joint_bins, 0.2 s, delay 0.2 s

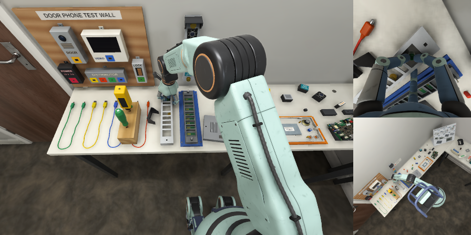R joints -23 46 78 -4 41 98, 558 248 27, 11 7 -99, 29 -96 -3, 24, tips 0 -14 144, 10 6 144, -27 21 147. Torso joints 249. Base. Camera 42 208 682, 52 -1 -85, -1 -100 0

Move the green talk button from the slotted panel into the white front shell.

128 128 128 128 128 128 17 128 128 128 128 128 128 128 128 128 128 128 128 128
